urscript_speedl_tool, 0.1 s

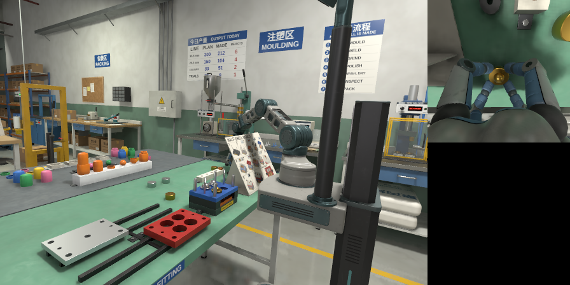R 169 380 1528, 0 100 0, -21 0 98, 38, tips 0 -28 157, 28 0 157, 0 29 157, -28 0 158. Base. Camera 1207, 1 15 99, 100 -5 0

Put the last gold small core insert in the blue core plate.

speedl(in_tool([0.000, 0.000, -0.032, 0.00, 0.00, 0.00]), a=5)
rq_move(220)
set_thumb([0.000, 0.000, 0.000])
set_index([0.000, 0.000, 0.000])
set_middle([0.000, 0.000, 0.000])
set_ring([0.000, 0.000, 0.000])
set_base([0.000, 0.000, 0.00])
